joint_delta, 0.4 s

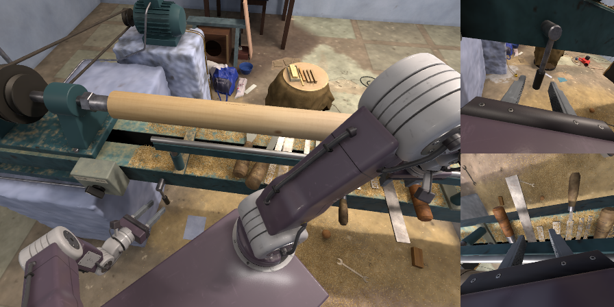R joints 108 21 113 12 29 -74, -44 -595 996, 0 -32 -95, 69 69 -23, 50. L joints 6 108 73 108 71 1, 450 -10 685, 37 -87 -33, -91 -40 2, 50. Torso joints 673. Camera -2 -45 1574, 45 -34 -83, -60 -80 0

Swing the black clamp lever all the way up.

R499499502502497498500 L399564362590458562500
